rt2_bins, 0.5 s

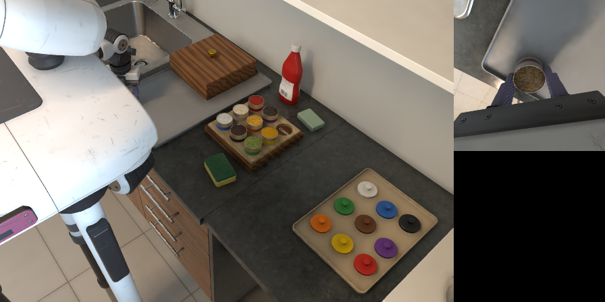R 466 454 36, 0 0 -100, 76 -65 0, 51. Base. Camera 52 -574 951, 43 51 -75, 77 -63 1

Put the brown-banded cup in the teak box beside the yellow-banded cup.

0 130 125 137 128 128 128 159 128 128 128
